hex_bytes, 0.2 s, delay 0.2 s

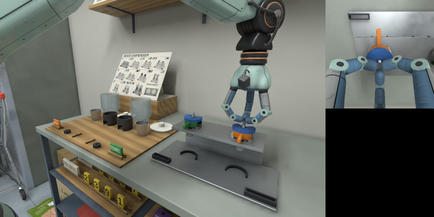R 222 152 421, 0 100 0, -42 0 91, 9, tips 0 -13 133, 12 6 133, -10 6 132. Base. Camera 311, 0 26 96, 100 0 0

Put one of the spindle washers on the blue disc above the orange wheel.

8008008007F97E8800FFF800800800800800800800800800800800800
